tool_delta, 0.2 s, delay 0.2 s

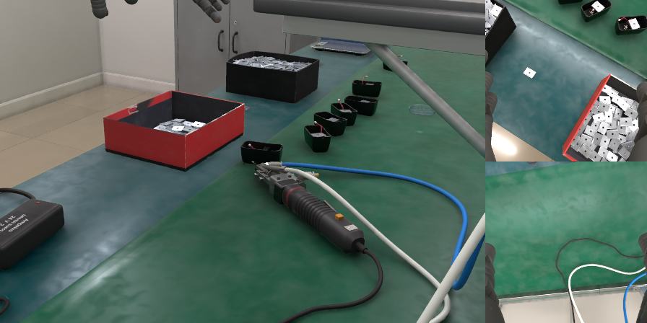R -190 86 565, 0 100 0, 51 0 86, 126, tips 0 -76 145, 23 99 133, 0 74 147, -23 99 133. L -56 188 1311, 68 73 3, 2 2 -100, 126, tips 0 76 145, 23 -74 147, 0 -74 147, -23 -74 147. Camera 447, 1 39 92, 100 -3 0

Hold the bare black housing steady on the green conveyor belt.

R502506507494502509480t500512500i500504496m500487500r500504496 L503511506499496501481t500488500i500513500m500513500r500513500
